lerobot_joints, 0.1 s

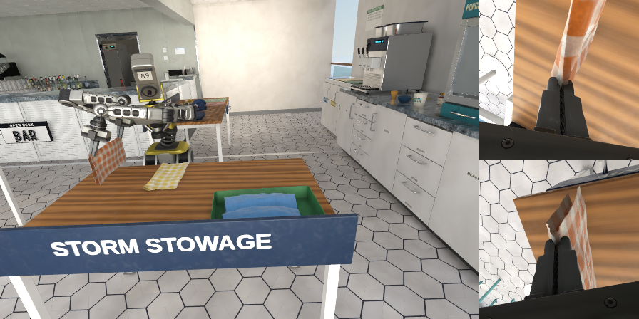R joints 126 32 -95 132 124 -101 96, 252 -145 998, 0 -34 -94, -1 94 -34, 2. L joints 99 -7 -80 54 90 -80 65, 530 -142 997, 21 -33 -92, -1 94 -34, 2. Torso joints 321. Base. Camera 1621 593 1377, -93 -4 -38, -2 100 -6
{"right_j1.pos": 125.9, "right_j2.pos": 31.6, "right_j3.pos": -94.9, "right_j4.pos": 131.6, "right_j5.pos": 124.4, "right_j6.pos": -100.7, "right_j7.pos": 95.6, "right_grip.pos": 2, "left_j1.pos": 99.4, "left_j2.pos": -7.2, "left_j3.pos": -80.1, "left_j4.pos": 54.2, "left_j5.pos": 90.4, "left_j6.pos": -79.6, "left_j7.pos": 64.9, "left_grip.pos": 2, "t1.pos": 321.0, "forward.pos": 0.0, "left.pos": 0.0, "turn_left.pos": 0.0}

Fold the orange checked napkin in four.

{"right_j1.pos": 127.4, "right_j2.pos": 28.4, "right_j3.pos": -97.8, "right_j4.pos": 131.3, "right_j5.pos": 125.1, "right_j6.pos": -103.4, "right_j7.pos": 96.5, "right_grip.pos": 0, "left_j1.pos": 97.1, "left_j2.pos": -5.1, "left_j3.pos": -78.2, "left_j4.pos": 57.2, "left_j5.pos": 90.2, "left_j6.pos": -75.0, "left_j7.pos": 66.2, "left_grip.pos": 0, "t1.pos": 319.9, "forward.pos": -0.1, "left.pos": 0.0, "turn_left.pos": 0.0}
